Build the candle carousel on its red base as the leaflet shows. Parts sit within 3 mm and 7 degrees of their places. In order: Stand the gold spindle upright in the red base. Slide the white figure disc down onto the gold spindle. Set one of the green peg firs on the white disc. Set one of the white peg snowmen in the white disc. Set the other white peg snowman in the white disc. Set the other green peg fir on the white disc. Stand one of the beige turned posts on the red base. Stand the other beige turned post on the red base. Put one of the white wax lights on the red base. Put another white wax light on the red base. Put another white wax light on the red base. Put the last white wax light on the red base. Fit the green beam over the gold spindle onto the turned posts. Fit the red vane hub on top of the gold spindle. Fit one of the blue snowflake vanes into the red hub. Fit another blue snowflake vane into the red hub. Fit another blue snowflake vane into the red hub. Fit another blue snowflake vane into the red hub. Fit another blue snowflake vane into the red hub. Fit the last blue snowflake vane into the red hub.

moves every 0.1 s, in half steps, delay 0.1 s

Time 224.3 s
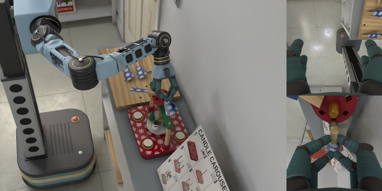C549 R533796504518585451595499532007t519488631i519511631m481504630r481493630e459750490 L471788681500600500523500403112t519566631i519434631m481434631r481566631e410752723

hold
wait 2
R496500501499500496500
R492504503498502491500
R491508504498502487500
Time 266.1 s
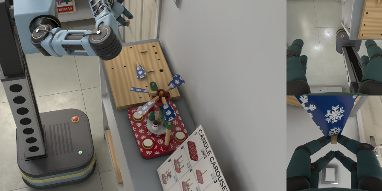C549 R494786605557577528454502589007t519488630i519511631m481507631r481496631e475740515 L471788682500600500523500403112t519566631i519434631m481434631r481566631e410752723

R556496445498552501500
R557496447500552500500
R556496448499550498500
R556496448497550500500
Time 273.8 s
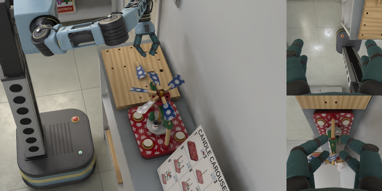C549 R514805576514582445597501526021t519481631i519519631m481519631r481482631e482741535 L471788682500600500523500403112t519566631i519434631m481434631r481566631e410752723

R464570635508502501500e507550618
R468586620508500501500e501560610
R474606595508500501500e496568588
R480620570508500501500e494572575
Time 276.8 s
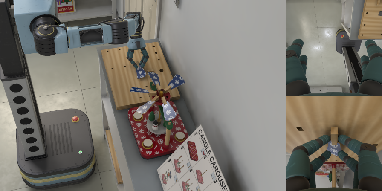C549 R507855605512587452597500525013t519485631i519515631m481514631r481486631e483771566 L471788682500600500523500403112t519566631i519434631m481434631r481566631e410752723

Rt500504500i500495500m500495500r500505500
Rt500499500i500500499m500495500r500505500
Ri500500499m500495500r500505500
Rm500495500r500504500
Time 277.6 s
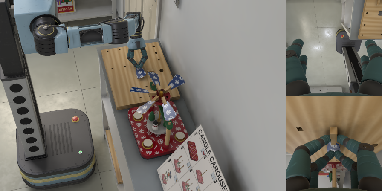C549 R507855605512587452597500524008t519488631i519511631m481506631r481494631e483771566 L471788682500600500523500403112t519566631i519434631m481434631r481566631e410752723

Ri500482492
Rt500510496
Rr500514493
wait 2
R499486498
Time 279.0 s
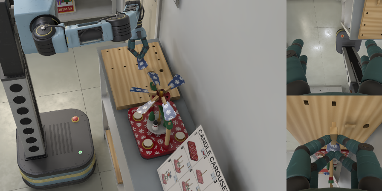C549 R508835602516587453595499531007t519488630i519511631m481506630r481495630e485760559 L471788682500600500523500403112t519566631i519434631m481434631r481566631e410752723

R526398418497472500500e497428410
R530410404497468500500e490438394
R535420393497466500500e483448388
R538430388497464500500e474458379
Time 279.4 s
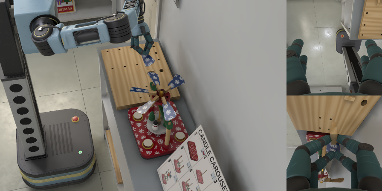C549 R513818589525586456588499547007t519488630i519511631m481506630r481495630e485748544 L471788682500600500523500403112t519566631i519434631m481434631r481566631e410752723

R539434385497462500500e464466377
R537436384498460497500e456476375
R536434385498460497500e447484377
R535430388498460497500e439494380
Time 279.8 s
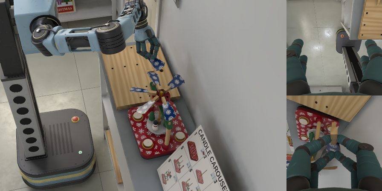C549 R520807570535586463576498565007t519488630i519511631m481506630r481495630e479741523 L471788682500600500523500403112t519566631i519434631m481434631r481566631e410752723

R535428391497460500500e433502388
R535428391499460498500e429512396
R537432389498460497500
R537436387498460497500
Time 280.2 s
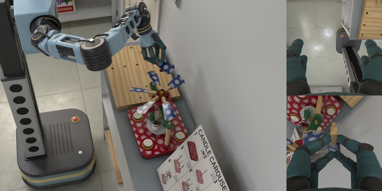C549 R527795552543586472558498581006t519488630i519511631m481506630r481495630e468741503 L471788682500600500523500403112t519566631i519434631m481434631r481566631e410752723

R537444384498462497500
R538452381498466497500
R538464378498468497500
R537484384499472498500
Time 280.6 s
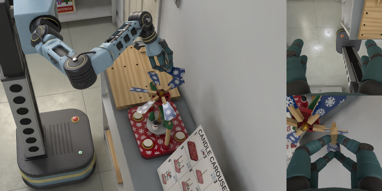C549 R534786533549585482539497592006t519488630i519511631m481506630r481495630e456748488 L471788681500600500523500403112t519566631i519434631m481434631r481566631e410752723

R533506392499476498500
R528534414499480498500
R519556436498484497500
R509560463
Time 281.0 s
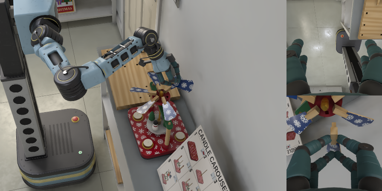C549 R539788516552585489526497597006t519488630i519511631m481506630r481495630e448755482 L471788681500600500523500403112t519566631i519434631m481434631r481566631e410752723

R504550482499494498500
R499530496
R497514500
hold
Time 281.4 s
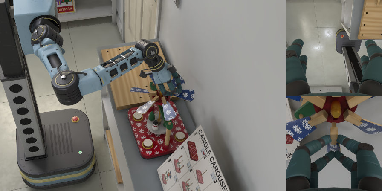C549 R541796513553584490522497597006t519488630i519511631m481506630r481495630e445759480 L471788681500600500523500403112t519566631i519434631m481434631r481566631e410752723

hold
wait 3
R498498504
hold
hold
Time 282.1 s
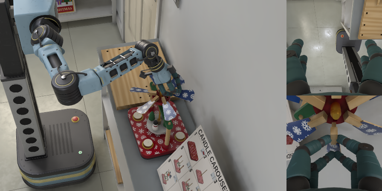C549 R541796513553584490522497597006t519488630i519511631m481506630r481495630e445759480 L471788681500600500523500403112t519566631i519434631m481434631r481566631e410752723

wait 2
R496500501
R495504504496500498500
R494508505
R494510505496500498500
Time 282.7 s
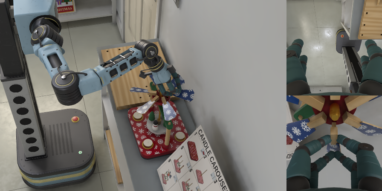C549 R540797513553584490522498598006t519488630i519511631m481506630r481495630e445759480 L471788681500600500523500403112t519566631i519434631m481434631r481566631e410752723

R495512504
R497512502
R497514500
R497514500
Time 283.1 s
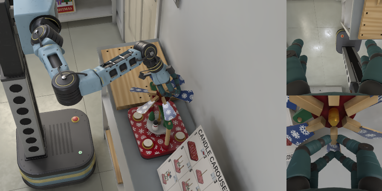C549 R540799514554584489522499598006t519488630i519511631m481506630r481495630e445760480 L471788681500600500523500403112t519566631i519434631m481434631r481566631e410752723

R497514500
R498512501
R498510501
hold
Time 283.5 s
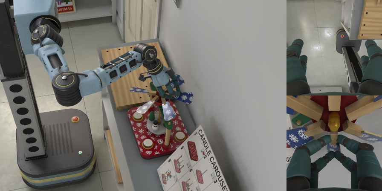C549 R540802514554584489522499598006t519488630i519511631m481506630r481495630e445760480 L471788681500600500523500403112t519566631i519434631m481434631r481566631e410752723

Rt500509497i500481491
R497500500
hold
hold
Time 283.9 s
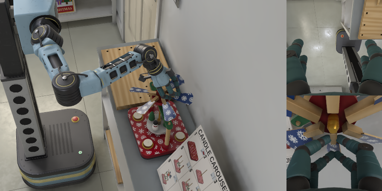C549 R540802514554584489522499598007t519488631i519510631m481506630r481495630e445760480 L471788681500600500523500403112t519566631i519434631m481434631r481566631e410752723

hold
R500500500498500501500
R501500502497500502500
R502500503496500505500
R502500503
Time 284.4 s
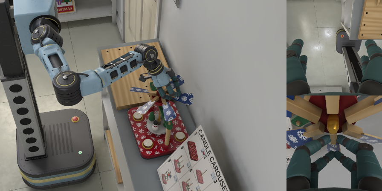C549 R541802514553584488522500598007t519487631i519510631m481506630r481495630e446760481 L471788681500600500523500403112t519566631i519434631m481434631r481566631e410752723

hold
R500498500498500501500
hold
hold
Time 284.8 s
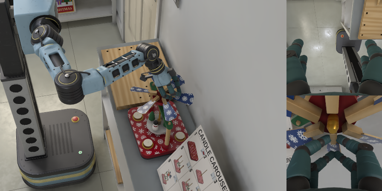C549 R541803514551585487522502598007t519487631i519510631m481506630r481495630e447759481 L471788681500600500523500403112t519566631i519434631m481434631r481566631e410752723

hold
Rt500508497i500487494m500490495r500511495
Rt500503499i500495498m500497498r500504498
Rt500499500i500501500m500501500r500499500
Rt500497500i500503500m500503500r500497500
Rt500495500i500505500m500504500r500495500
Rt500493499i500507499m500509500r500490500
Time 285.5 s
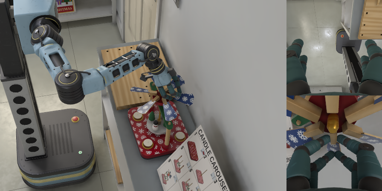C549 R541803514551585487522502598011t519486631i519512631m481508630r481493631e447759481 L471788681500600500523500403112t519566631i519434631m481434631r481566631e410752723

Rt500497500i500505500m500509501r500490501
hold
Rr500496500
Rm500502500
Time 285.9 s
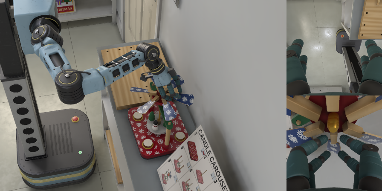C549 R541803514551585487522502598021t519481631i519518631m481516631r481484631e447759481 L471788681500600500523500403112t519566631i519434631m481434631r481566631e410752723

R498496501
R498488501
R498478501
R497460500
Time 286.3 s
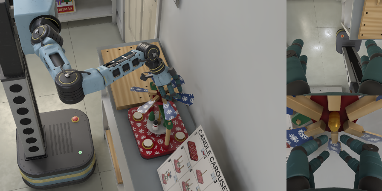C549 R541802514551585487522502598021t519481631i519518631m481518631r481482631e448759481 L471788681500600500523500403112t519566631i519434631m481434631r481566631e410752723

R496446501e504480505
R496446501
R497456500
R497474500
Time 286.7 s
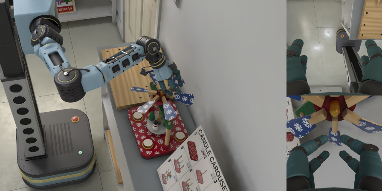C549 R541794514551585487522502598021t519481631i519518631m481518631r481482631e448757482 L471788681500600500523500403112t519566631i519434631m481434631r481566631e410752723

hold
R498494501
hold
hold
hold
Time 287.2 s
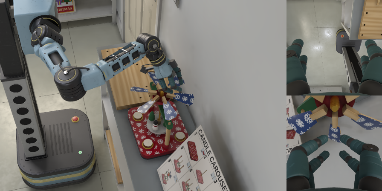C549 R541792514551585487522502598021t519481631i519518631m481518631r481482631e448756482 L471788681500600500523500403112t519566631i519434631m481434631r481566631e410752723

R488494501t500488500i500512500m500512500r500488500
R478486504t500476500i500524500m500524500r500476500
R456472508t500467500i500534500m500534500r500466500
R435460514t500464500i500538500m500538500r500462500
R413446518i500528499
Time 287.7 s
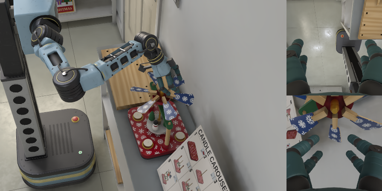C549 R538790515551585487522502598063t519459632i519538632m481538632r481462632e446757481 L472788681500600500523500403112t519566631i519434631m481434631r481566631e410752723

R399436522
R399436522
R409444519
R431458515
